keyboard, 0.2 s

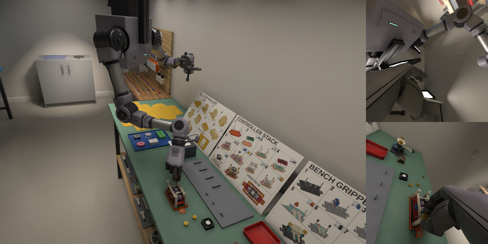R 23 638 747, 0 100 1, -13 0 -99, 14, tips 14 33 124, 22 62 125, 5 62 125, -12 43 56, -28 40 51. L 70 249 1257, 50 -18 -85, 83 39 40, 96, tips 15 12 123, 26 -105 124, 5 -106 125, -16 -106 122, -40 -102 103. Base. Camera 727, 3 44 90, 100 -7 0

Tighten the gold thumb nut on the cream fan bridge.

R> w1 q24 x1 thumb 0 -1 0
